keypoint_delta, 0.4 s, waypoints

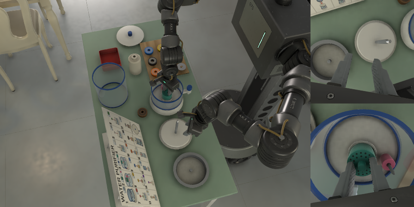R 61 1254 777, -1 100 0, -67 -1 74, 26. L 137 1135 512, -30 95 8, 27 0 96, 36. Camera 2077, 0 87 49, 100 0 0

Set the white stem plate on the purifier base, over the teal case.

R490451541497498461463498495 L440516565558512481554512491
